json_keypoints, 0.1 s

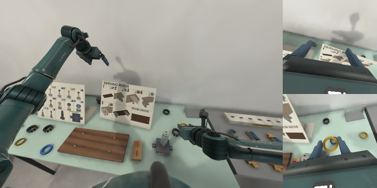R 440 -170 965, 76 8 -65, 13 -99 2, 49. L 666 373 1195, 61 0 -79, 0 -100 0, 110. Base. Camera 115 13 1402, 79 12 -60, 15 -99 0
{"right": {"points": [349.0, -180.5, 1042.6, 435.3, -136.3, 964.0, 443.9, -204.4, 965.2]}, "left": {"points": [592.3, 373.3, 1289.9, 665.8, 308.4, 1195.0, 665.4, 438.4, 1194.8]}, "base": [0.0, 0.0, 0.000]}

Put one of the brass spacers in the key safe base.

{"right": {"points": [355.5, -156.4, 1060.6, 442.7, -117.9, 982.1, 449.6, -176.1, 983.1]}, "left": {"points": [592.0, 373.2, 1290.0, 665.5, 308.2, 1195.2, 665.2, 438.2, 1195.0]}, "base": [-0.1, 0.1, 0.000]}
